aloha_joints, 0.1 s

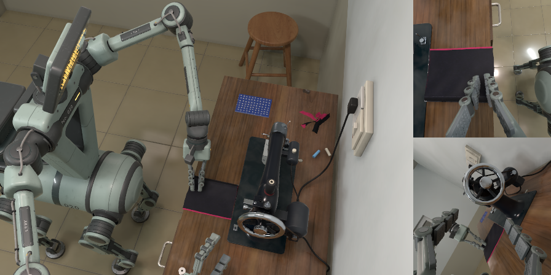R joints 80 63 -93 65 8 69 -33, 668 -298 901, 34 94 3, 31 -8 -95, 100. L joints 116 22 -121 101 -60 42 -17, 536 -57 783, 7 -41 -91, -98 -18 0, 12. Torso joints 239. Camera 731 -729 1978, -14 58 -80, 97 23 0
[2.027, 0.377, -2.120, 1.754, -1.055, 0.741, -0.294, 0.10, 1.403, 1.101, -1.629, 1.132, 0.141, 1.207, -0.568, 0.86, 0.239]

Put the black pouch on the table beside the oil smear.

[2.023, 0.374, -2.121, 1.753, -1.058, 0.734, -0.292, 0.10, 1.403, 1.100, -1.629, 1.130, 0.141, 1.208, -0.568, 0.86, 0.239]
